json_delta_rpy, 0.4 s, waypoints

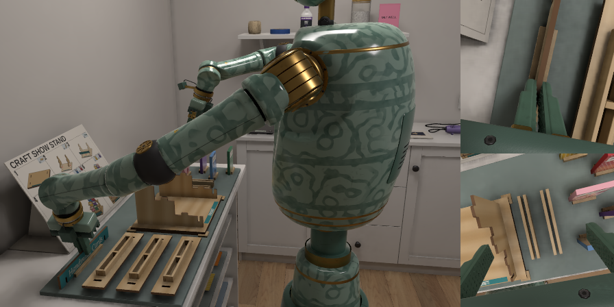R 554 -209 240, 33 10 -94, 27 -96 0, 110. L 561 339 50, 10 -33 -94, -96 -28 0, 5. Base. Camera -238 1067 636, 43 -85 -31, -90 -44 -2

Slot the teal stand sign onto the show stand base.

{"right": {"position": {"x": 0.2, "y": 0.2, "z": 0.5}}, "left": {"position": {"x": -39.1, "y": -27.6, "z": 44.7}, "rotation": {"roll": 0.1, "pitch": 0.1, "yaw": -0.1}, "grip": 0.00}, "base": {"forward": 0.1, "left": 0.2, "turn_left": 0.0}}
